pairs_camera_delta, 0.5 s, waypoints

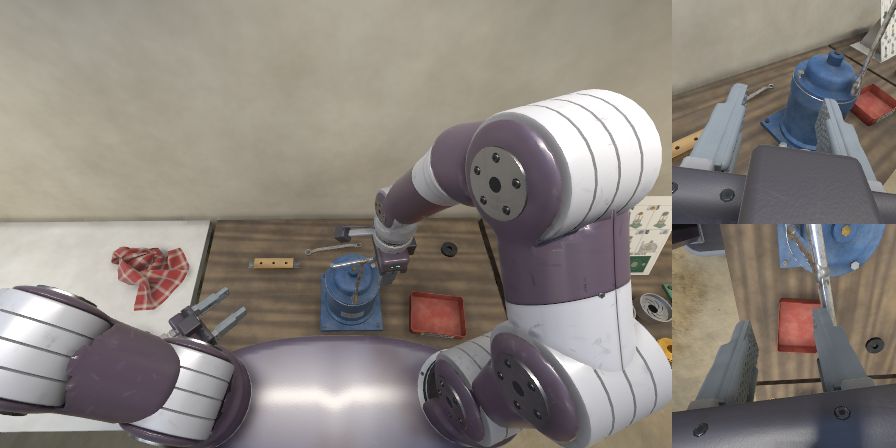R 98 93 680, 0 55 84, -13 -83 54, 44. L -237 181 738, 68 -50 53, 72 59 -37, 56. Base. Camera 1062, 0 -55 -84

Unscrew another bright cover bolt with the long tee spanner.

R: position x=-40 y=-32 z=-2 rotation rx=-0.1 ry=-0.1 rz=+0.0 grip=-1 | L: position x=+0 y=+0 z=+0 | base forward=+0 left=+0 turn_left=+0.0
